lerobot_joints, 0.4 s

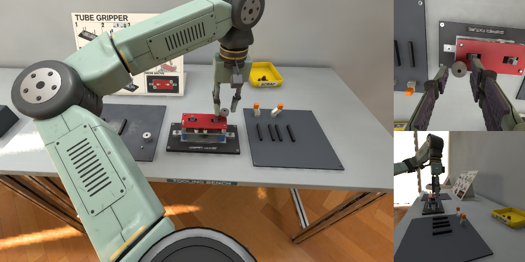R joints -47 108 70 107 66 103 112, 653 -78 977, 0 0 -100, -4 100 0, 36. Torso joints 591. Base. Camera 236 1 1319, 68 1 -73, 1 -100 0
{"j1.pos": -47.1, "j2.pos": 108.0, "j3.pos": 70.3, "j4.pos": 107.1, "j5.pos": 66.4, "j6.pos": 102.8, "j7.pos": 111.8, "grip.pos": 30, "t1.pos": 590.5, "forward.pos": 0.0, "left.pos": 0.0, "turn_left.pos": 0.0}

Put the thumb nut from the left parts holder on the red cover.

{"j1.pos": -56.9, "j2.pos": 111.5, "j3.pos": 69.8, "j4.pos": 108.1, "j5.pos": 62.7, "j6.pos": 101.2, "j7.pos": 87.0, "grip.pos": 30, "t1.pos": 590.5, "forward.pos": 0.0, "left.pos": 0.0, "turn_left.pos": 0.0}
